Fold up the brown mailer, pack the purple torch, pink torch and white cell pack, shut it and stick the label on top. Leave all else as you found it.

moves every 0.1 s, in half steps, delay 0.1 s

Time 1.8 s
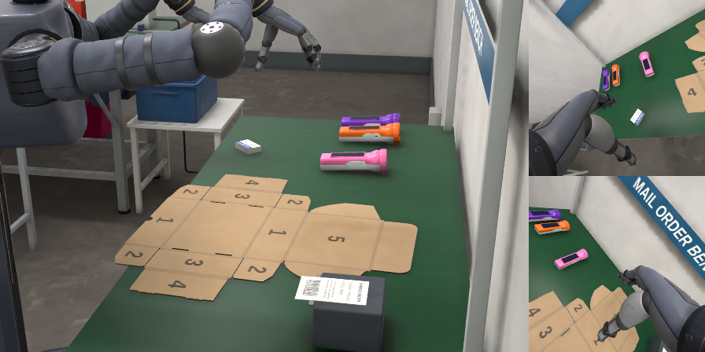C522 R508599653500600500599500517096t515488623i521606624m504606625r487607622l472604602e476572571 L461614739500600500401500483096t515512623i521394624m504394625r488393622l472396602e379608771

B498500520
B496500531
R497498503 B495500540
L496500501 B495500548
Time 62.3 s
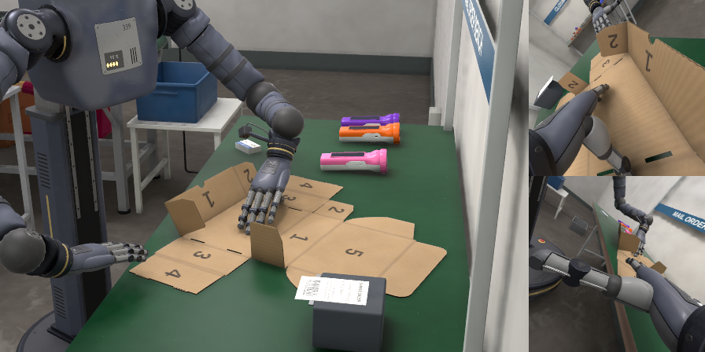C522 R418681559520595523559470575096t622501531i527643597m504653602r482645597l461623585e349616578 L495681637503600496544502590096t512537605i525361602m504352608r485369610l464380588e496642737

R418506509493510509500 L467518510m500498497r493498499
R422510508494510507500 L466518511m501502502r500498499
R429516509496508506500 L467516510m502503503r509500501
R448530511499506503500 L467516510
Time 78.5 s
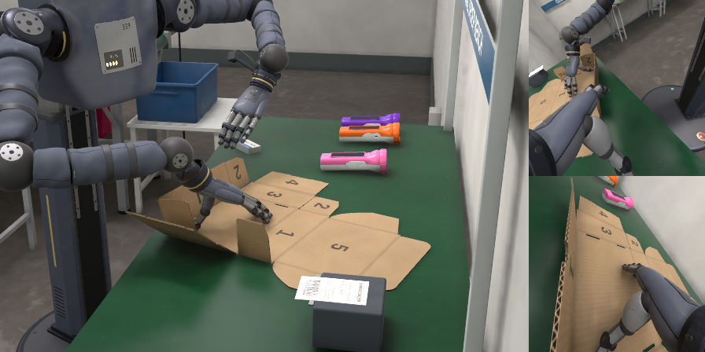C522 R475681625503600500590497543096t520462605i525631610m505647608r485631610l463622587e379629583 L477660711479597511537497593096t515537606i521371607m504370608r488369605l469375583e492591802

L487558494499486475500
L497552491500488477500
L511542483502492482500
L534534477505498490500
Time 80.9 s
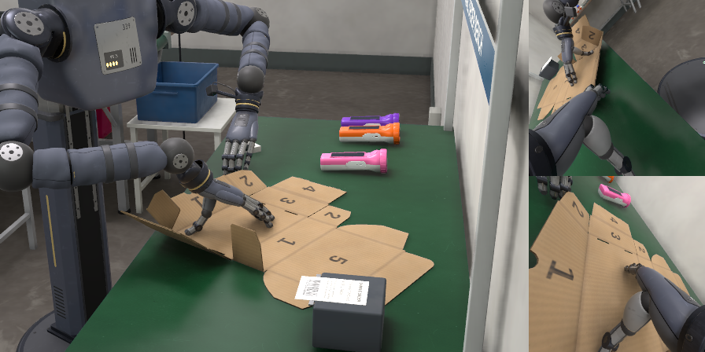C522 R475681623503600499591498541096t515462605i517631609m505647608r477631610l463622587e379629583 L480676705504600506526493596096t515537606i521371607m504370608r490370606l475388597e489605801

L550504458r496496497l495487486
Ri510505497m499499501r510501499 L539512466r495495496l493486485
Lr495495496l493485483
Ri510505496m499498501r510500500 L515520484r494497498l494486483
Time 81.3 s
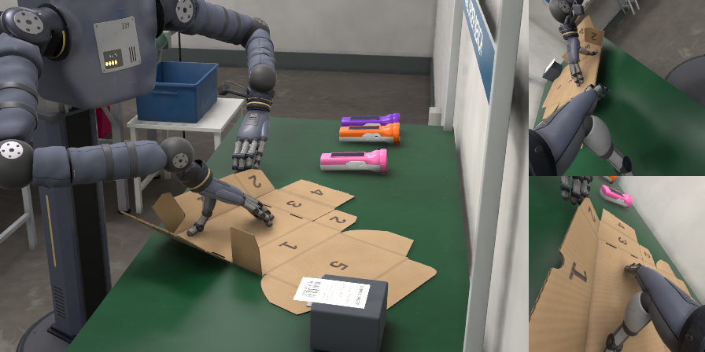C522 R475682623503600499591498542096t507464605i518632609m504647608r479631610l463622587e379629583 L487674701505600504529495596096t515537606i521371607m504370608r490370604l476387596e490611798

Ri510504496m502497502r510496502 Lr496499500l495487483
Ri510502498m506495504r510493504 Lr500501502l497490485
Ri506499501m509494506r509490507 Lr502502502l499493488
hold
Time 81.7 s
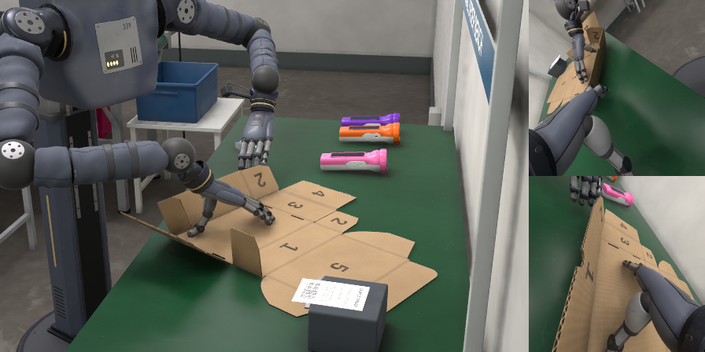C522 R475682623502600498591499542096t506464605i531638604m502648607r486634607l463622587e379629583 L489674700505600502525497597096t515537606i521371607m504370608r485367603l468372579e490611798

Ll502500500
Ll503502504
R491532510 L501514504l503505508
hold
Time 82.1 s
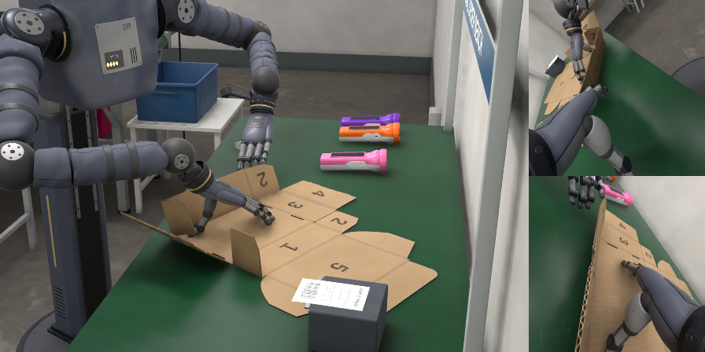C522 R476682622502600499591498542096t507463605i533635606m505647608r489633608l463622587e379629583 L489675698504600504526495596096t515537606i521371607m504370608r487369604l466367568e490613797

Ll503507511
Ll503506509
Ll503508511
L503518501l502508511
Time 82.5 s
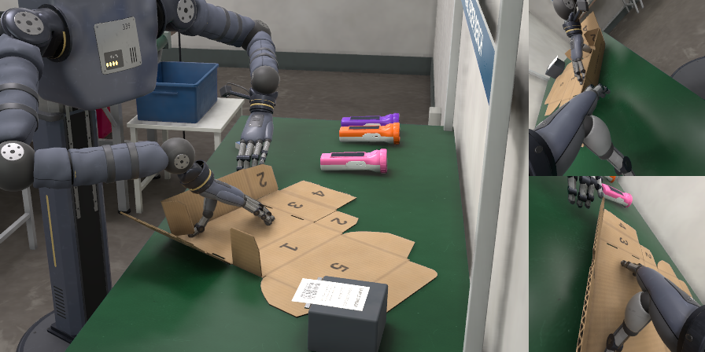C522 R476682622503600499591498542096t507463605i533635606m505647608r489633609l463622587e380629583 L488674699505600503526496596096t515537606i521371607m504370608r487369604l467369573e490612797

Ll502508511
R491532510 Ll502508510
L506522504519502506500l501507509
Ll501507509
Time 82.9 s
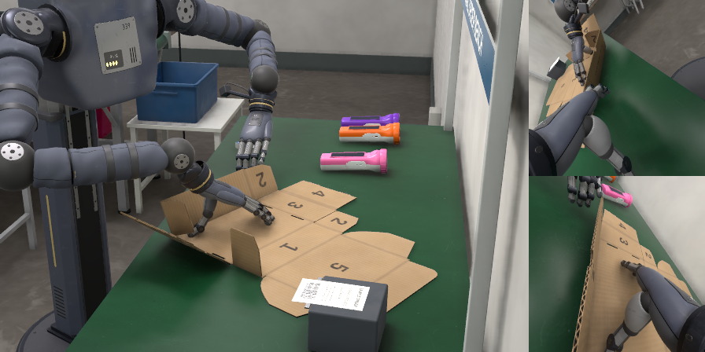C522 R476682622503600499591498542096t507463605i533635606m505647608r489633609l463622587e380629583 L488674698505600502527497596096t515537606i521371607m504370608r487369604l468371577e490612797

Ll501508509
Ll500508509
L503516509l500508509
L503506518l500508509
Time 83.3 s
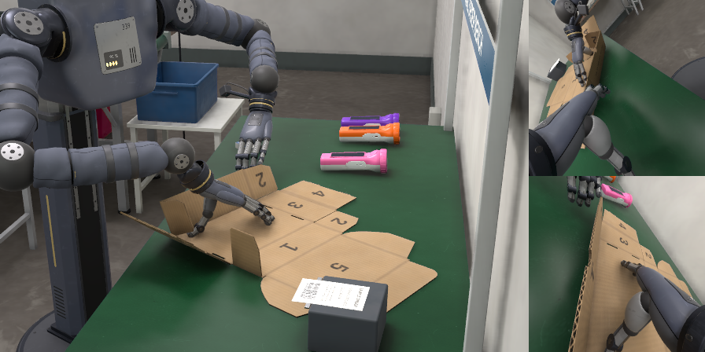C522 R476682622503600499591498542096t507463605i533635606m505647608r489633609l463622587e380629583 L488674698505600501528497596096t515537606i521371607m504370608r487369604l469373580e490611798

L502494523l499506507
L502482523l498502501
L498474524l499495495
L496474523l500494493
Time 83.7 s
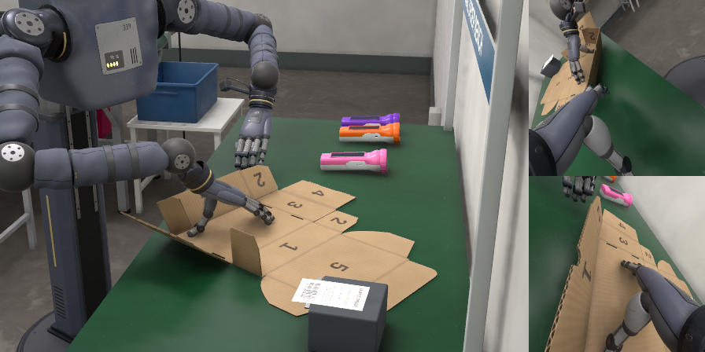C522 R476682622502600499591498542096t508463605i533635606m506647608r490633609l463622587e380629583 L487672703503600508528491596096t515537606i521371607m504370608r487369604l469381591e491607799

L498482518
Ll500497496
L503500501
hold
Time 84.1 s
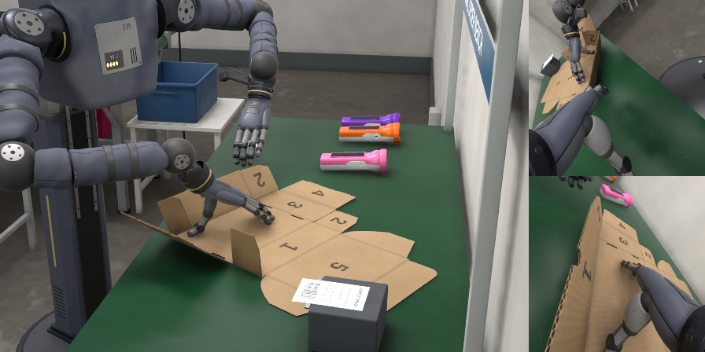C522 R476682622502600499591498542096t508463605i533635606m506647608r490633609l463622587e380629583 L486667707503599510528489596096t515537606i521371607m504370608r487369604l470376585e492599801

hold
L502502499
hold
L499502503
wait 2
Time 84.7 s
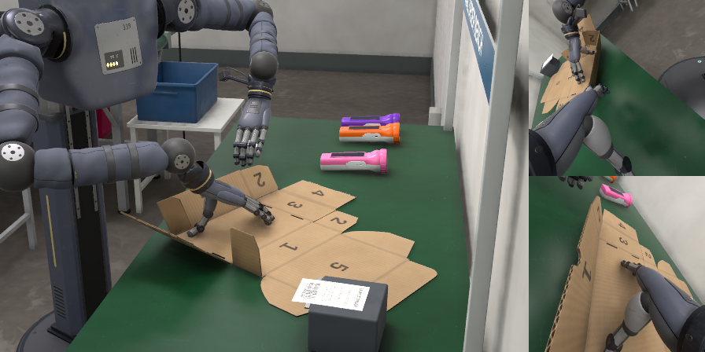C522 R476682622502600499591498542096t508463605i533635606m506647608r490633609l463622587e380629583 L486667707503599511528489595096t515537606i521371607m504370608r487369604l470376585e492598801

L504504499500502500500
L506508498498510494500
L509514497496520489500
L511516496495526487500
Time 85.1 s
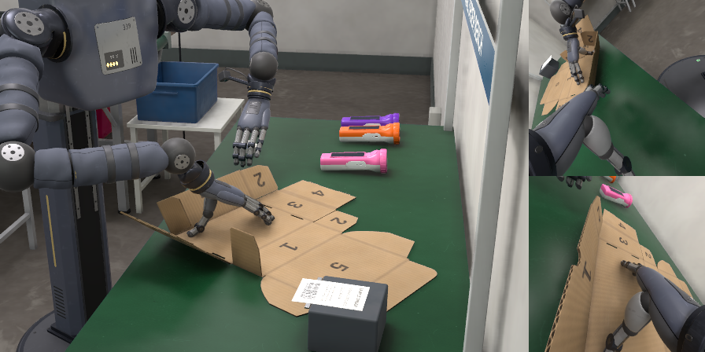C522 R476682622502600499591498542096t508463605i533635606m506647608r490633609l463622587e380629583 L487668707506599509533489594096t515537606i521371607m504370608r487369604l470376585e491600801

L513516495493524486500
L512520491492520484500
L510526488491514482500
L511532483490506478500
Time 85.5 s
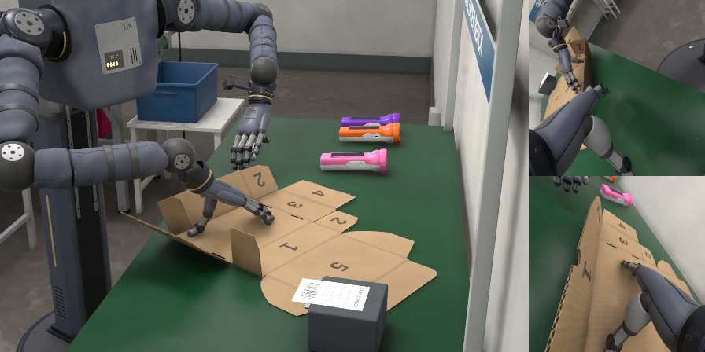C522 R476682622502600499591498542096t508463605i533635606m506647608r490633609l463622587e380629583 L489672705517598503546489588096t515537606i521371607m504370608r487369604l470376585e491602800

L512534481487502477500
L517522477491500486500
L525508476
L531502474501500502500
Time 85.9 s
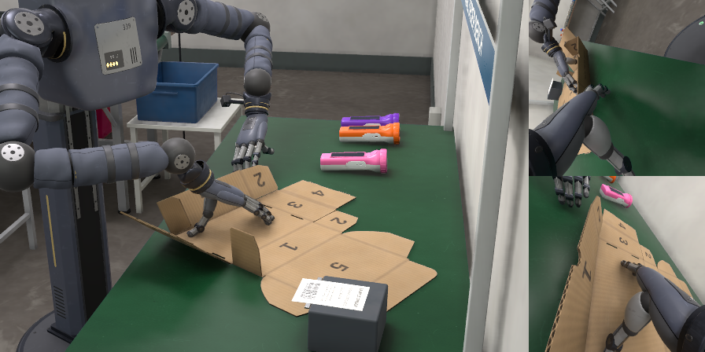C522 R476682623502600499591498542096t508463605i533635606m506647608r490633609l463622587e380629583 L493678700531595495547490588096t515537606i521371607m504370608r487369604l470376585e489610799

L529502474501500504500
L527500475505498507500
L526500478507496512500
L526500478509494518500
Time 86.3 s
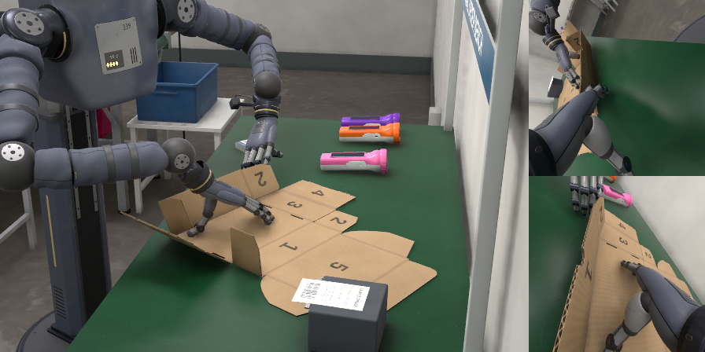C522 R476682623502600499591498542096t508463605i533635606m506647608r490633609l463622587e380629583 L498678696529596496547489588096t515537606i521371607m504370608r487369604l470376585e491616795

L523498481511492519500
L515498488507494512500l499498498
hold
hold
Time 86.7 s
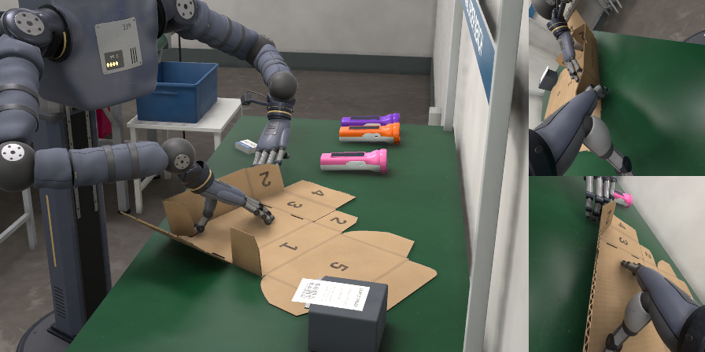C522 R476682622502600499591498542096t508463605i533635606m506647608r490633609l463622587e380629583 L502677692517598503544489589096t515537606i521371607m504370608r487369604l470375584e493621788

R490524508509498495500 L501502497500500500500l499499498
R492516507513500484500
R497516499510512486500m494502498r490501499 Ll500499499
R505520490507524491500m494504496r490506496 Ll499498497
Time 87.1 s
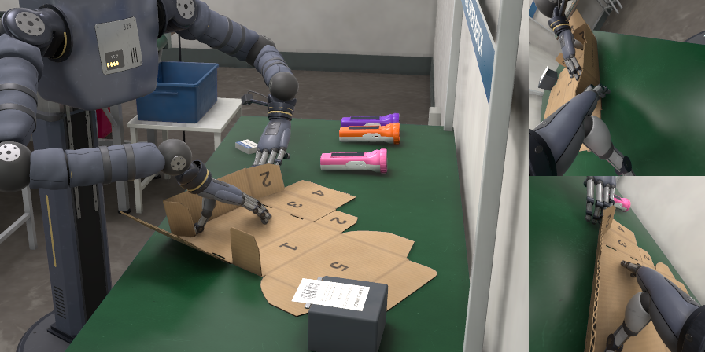C522 R475681623507600502590493543096t507463604i533634607m510643612r493626613l463622587e377629583 L502677692517599503544489589096t515537606i521371607m504370608r487369604l469375583e493621788

R506528487504526500500 L502500499l499498498
R504530492503520503500m500501499r500502499 L502500499l499500500
R499528498504512499500 Ll500499499
Ll500500501
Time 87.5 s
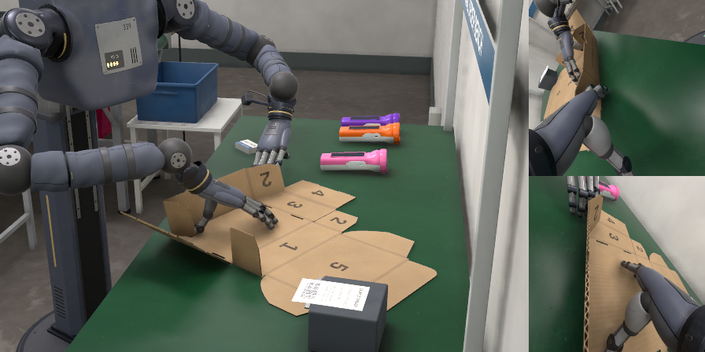C522 R477681620503600499596497528096t507463604i533634607m504647608r484632609l463622587e378631584 L502677692517598503544489589096t515537606i521371607m504370608r487369604l469374582e493621788

Rr501498501
R501502497500500500500r500496502
Ll500500501
Rr499495503 Ll500501501
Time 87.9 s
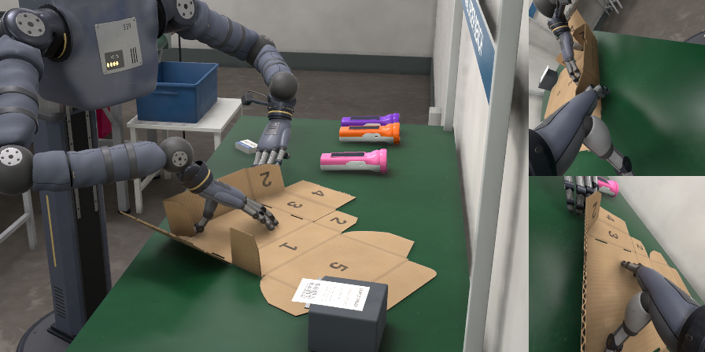C522 R477681620501600498596499528096t510464606i533634607m504647608r485632609l463622587e379631584 L502677692517598503544489589096t515537606i521371607m504370608r487369604l469375583e493621788

Rm500499501 Ll499500500
Rr498497503 Ll499499498
Rr498497503 Ll499497496
R498512501503504497500 Ll499497496
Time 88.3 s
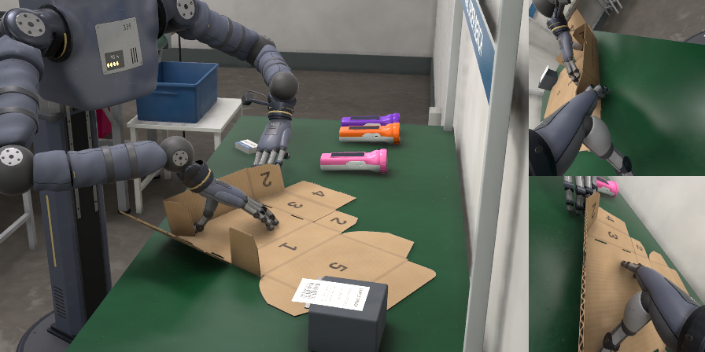C522 R477681620503600499596498528096t513463606i533634607m504646609r484630611l463622587e378631584 L502677692517598503544489589096t515537606i521371607m504370608r487369604l470377586e493621788

R494524502507506495500r499500501 L499498498l499496495
R492532501506508498500m500501500r499502499 L508498486502500506500l499498497
R493536498502508506500 L527496462508502516500l499498497
R495538498502504506500r500500499 L538496441511506519500
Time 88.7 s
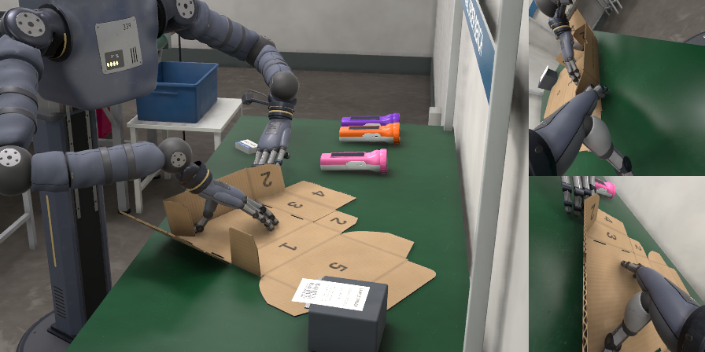C522 R477681620503600500597497525096t509463605i533634607m504647608r484632610l463622587e378632585 L503677691514599505545490589096t515537606i521371607m504370608r487369604l469375583e495624783

R495536498503502503500m500500499r500501499 L535498427507510514500l500500499
Ri501500500m499502497r499500499 L527500424505512507500l500500499
Rm498502497r499498501 L523500425503510503500l500499500
Ri501500500m497499500r498496502 L518500427500508500500l500501502
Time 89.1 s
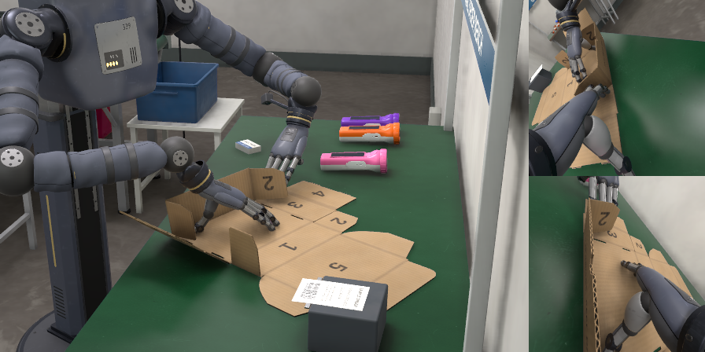C522 R477682620502600499597499524096t509463605i534635606m505649606r485633608l463622587e379632585 L509676676506599509552489585096t515537606i521371607m504370608r487369604l469374582e501632763

Rm498497503r497494504 L510502430500508500500
Rm500497503r496493506 L496502437500508500500l500501502
L472502448500508500500
L453502464500508500500i500498499
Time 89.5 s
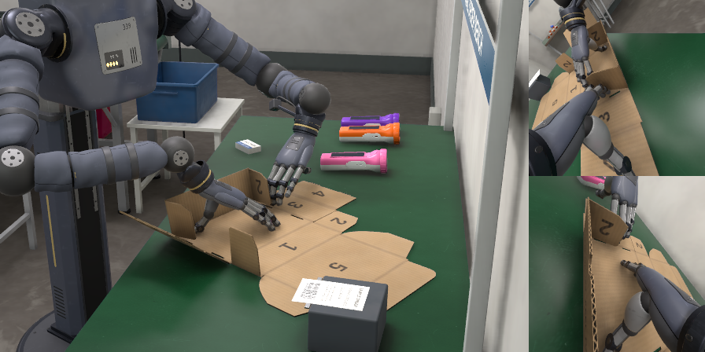C522 R477682620502600499597499525096t509463605i534635606m503649606r485633608l463622587e379632585 L510676663506599509557489582096t515537606i521371607m504370608r487369604l469375584e503634751

Rm502498503r500498502 L442502481
Ri502499500m503496504r500497502 L439502497500502500500
Ri503499501m504495506r499496503 L445504512
Ri503499501m504494506r498494504 L459502517
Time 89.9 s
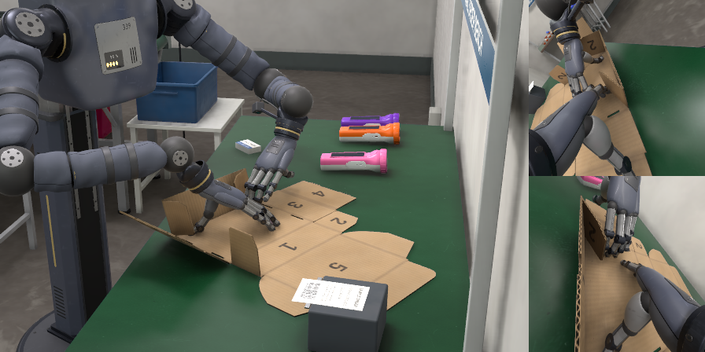C522 R477682620502600499597498524096t510463605i535635606m504648607r486633609l463622587e379632585 L497676659507599509560489579096t515537606i520370607m504370608r487369604l469375584e501636749

Ri503499501m503492506r497493505 L482502509i501499500
Rm503498502r496492506
hold
Rm499499500r499499501 L514494493i505499499
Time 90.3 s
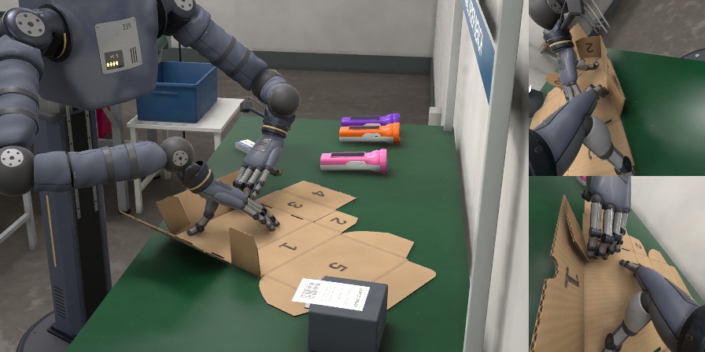C522 R477682620503600499597498524096t510463605i538634606m505648608r486632609l463622587e378632585 L492675661507599508559490580096t515537606i517370607m504370608r487369604l469375584e500637752

Ri502499500m498502497r498499501 L547474478i506499499
Rm497504495r497498501 L574454475i505500499
Ri502499501m498500499r496496503 L575444489i501500500
Rm500498502r495494504 L567440509i499500500
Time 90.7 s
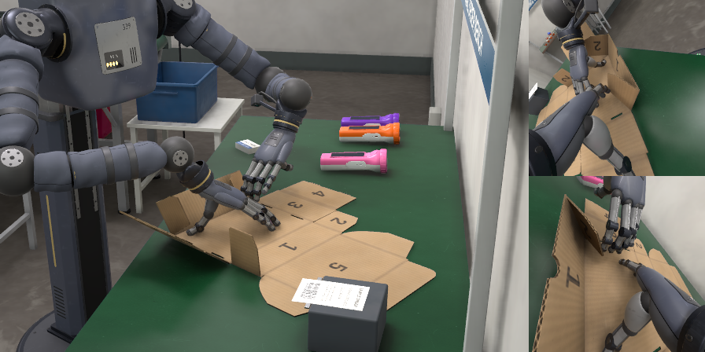C522 R477682620502600499597498524096t510463605i539634606m503650605r486633608l463622587e379632585 L501670658506599508560489579096t515537606i523370606m504370608r487369604l469375584e503634747

Rm501497504r495492506 L563436526i498500501
Rm502498503r495490507 L565438531505502496500i498501501
L574446522510506492500
R491536499 L583454512514506491500
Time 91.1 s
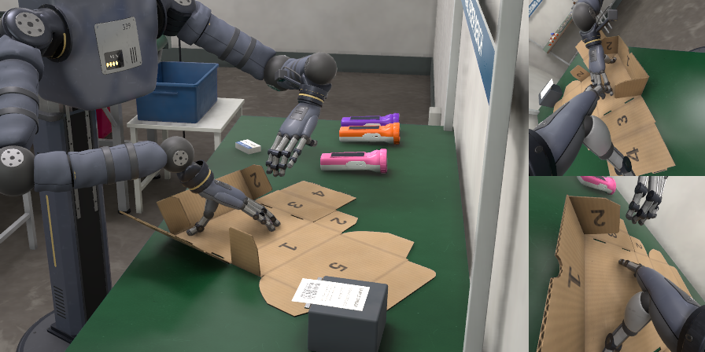C522 R477682620502600499597498525096t510463605i540634606m503649607r484632609l463622587e379632585 L514656663508599509560488579096t515537606i522370607m504370608r487369604l469375584e508626748

R487536505503496503500i501499501m502498502r501499501 L588460501517508487500
R483536511503492503500i502499501m503498501r502498501 L586472502520506484500
R480536514506490504500i503498501m503499500r505497502 L576492510520500484500
R479536518506488504500m504499500r508496503 L563514521519494482500
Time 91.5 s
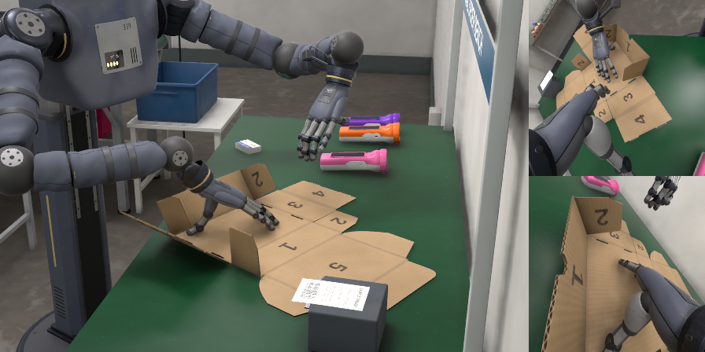C522 R476682621502600499596498529096t510463605i541634606m504648607r481633608l463622587e378631584 L535646666519596522562471573096t515537606i521370607m504370608r487369604l469375584e515614739

R477536519505486502500m504496503r510494505 L552536532518486480500
R478536521503484503500m503495505r510493505 L546552536516482479500
R478536521503484503500 L542558538516482481500
R479536518505486502500 L533548531513486484500
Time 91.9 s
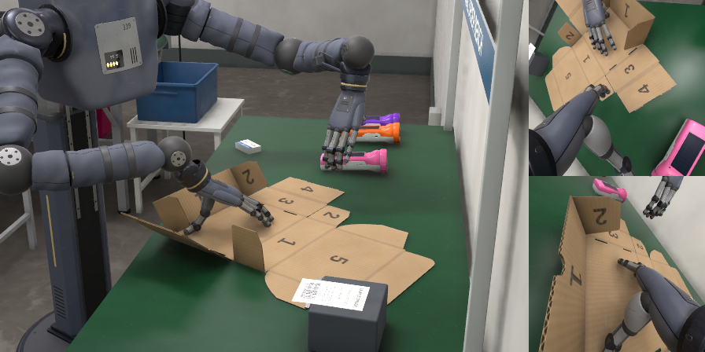C522 R474682624502600499593498537096t510463605i543633606m507648607r484633609l463622587e378631584 L547654674529588537549453574096t515537606i521370607m504370608r487369604l469375584e514615741

Rm496499501r500498501 L516526515507492491500
Rm493499502r499498502
Rm491498502r500497503
Rm492496503r503495504
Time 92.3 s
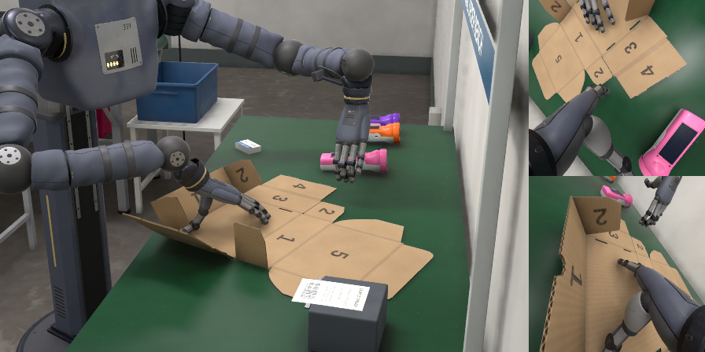C522 R473682625502600499592498540096t509463605i542633606m505648607r482633608l463622587e377631584 L550659678532585543542447574096t515537606i521370607m504370608r487369604l469375584e514615742

Rm494497502r506493505
Rm498498501r510492505
L502502495
hold
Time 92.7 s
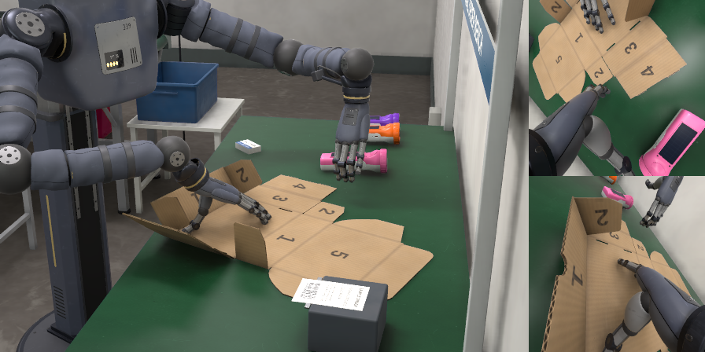C522 R473682625503600499591498541096t510463605i543633606m499647608r482632609l463622587e377630584 L550658678532585543542447574096t515537606i521370607m504370608r487369604l469375584e514615742

Rm507499501r503499501
Rm511498502r504498501
Rm511497503r505497502
Rm510496504r507495504 Lt502499503i503504505m500504506r497504505l492500499
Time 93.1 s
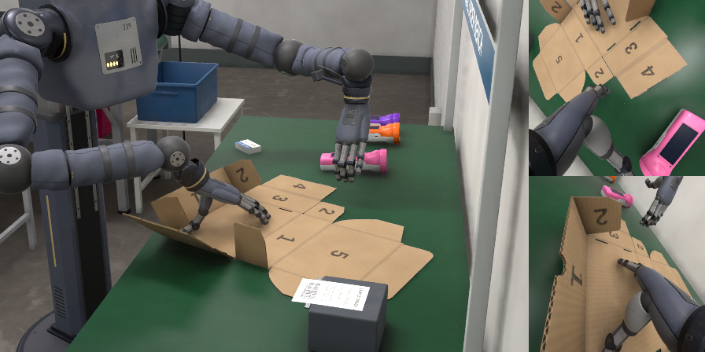C522 R473682625502600499591498540096t510463605i544633606m506648607r483633608l463622587e377631584 L550658677532585543542447574096t515537606i521370607m504370608r487369604l469375584e514615742

Rm505495505r508493505 Lt505491510i505493495r497501502
Rm500494506r508493505 Lt506482514i505491493r497499501l494499498
Lt506485510i503489491m501499502r499496498
Lt510479509m501497501
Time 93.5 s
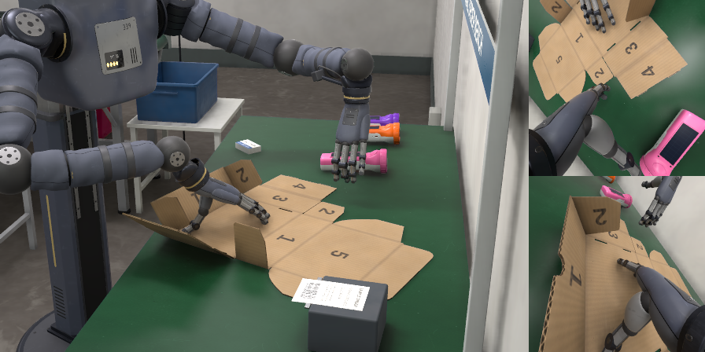C522 R473682625503600499592498540096t510463605i544632606m509647608r485632609l463622587e377631584 L550658677532585543542447574096t520525618i526364603m504373614r484369606l462376585e514615742

Lt512467508i500496497m500496500r500497499l499498497
Lt510466506i500497496m500496499r499497499
Lt509465502i500497497m500495498r499497498
Lt505465498r499496498
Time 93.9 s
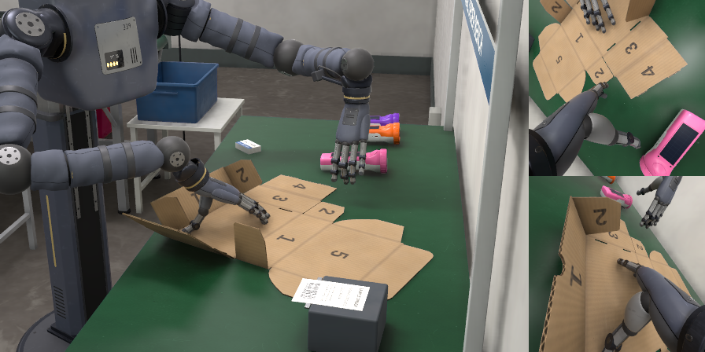C522 R473682625503600499592498540096t510463605i544632606m508647608r485632609l463622587e377631584 L550658677532585543542447574096t534486627i527357597m504367613r483364604l462376584e514615742

Lt503465495m500496499r500496498
Lt502471494m500497500r500497498
Lt501482495m500497499r500496496
Lt500491497m500496498r500496496
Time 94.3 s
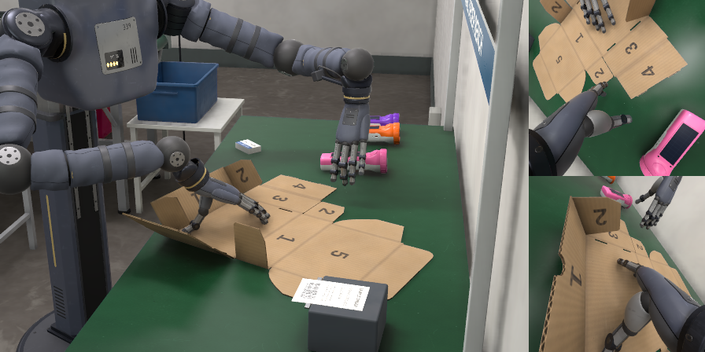C522 R473682625503600499592498540096t510463605i544632606m508647608r485632609l463622587e377631584 L550658677532585543542447574076t537450622i527356596m505363612r483360602l462376584e514615742

L503506497t501497497m500496498
L500530500t515496493m500496499r500498498
L497556503t519495491m500497499
L496556501t517494490m500496498r500499499
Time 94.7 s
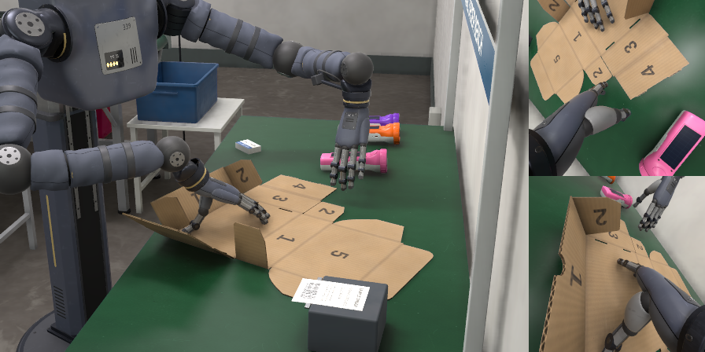C522 R473682625503600499592498540096t510463605i544632606m508647608r485632609l463622587e377631584 L549663677532585543542447574070t546443616i527356596m505358610r483356598l461375583e514616742

L498538494t515493488m500496497
L493520486t513492486m500496497
Rm496500500r500499501 L489512481t510491485m499496497
Ri501499501m492502497r499498501 L487510475t507490484
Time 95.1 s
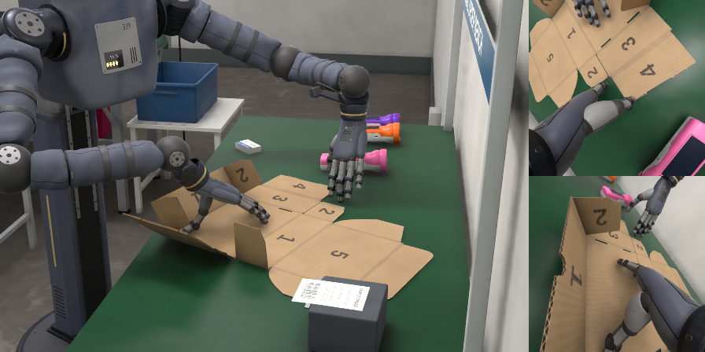C522 R473682625503600499592498540096t510463605i543632606m507648608r484633609l463622587e377631584 L548668676531585542542448575061t568432598i527356596m504355608r483355597l461375583e512620742

Ri502499501m490504495r500497502 L487510477503500501500t503489484m499495496
Rm490503495r503495504 L492520490492498507500t500489485m500495496
Rm497499500r505493505 L497530503481494511500t497490487m500495496
Rm504496503r507491506 L499538509476494515500t494493492m501492493
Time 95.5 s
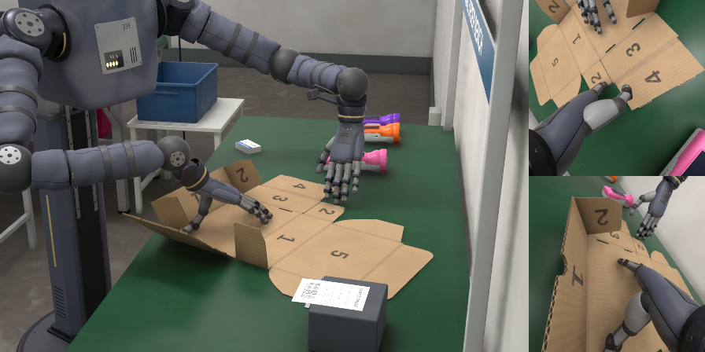C522 R473682625502600499591499541096t509463605i544633606m497651603r482633608l463622587e378630584 L546670674528589536542455578049t570419581i527356596m504355609r483355597l461375583e511621741

Rm507496504r509491506 L499540509474494516500t494496495m501490489
L498538505472494517500t495498497m502489488
L494534500472494517500
L490524495472494517500m503490488
